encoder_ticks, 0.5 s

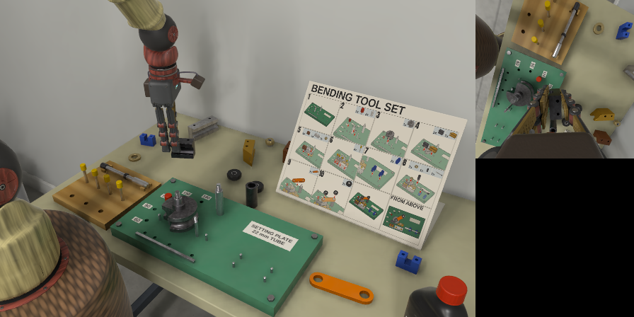R joints -23 5 32 105 0 37 -110, 476 188 179, 1 1 -100, 74 67 1, 25. Torso joints 274. Base. Camera -3 -655 754, 53 65 -55, 76 -65 -3
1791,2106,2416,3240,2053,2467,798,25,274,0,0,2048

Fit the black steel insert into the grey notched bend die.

1811,1968,2452,3407,2048,2408,1015,0,274,0,0,2048
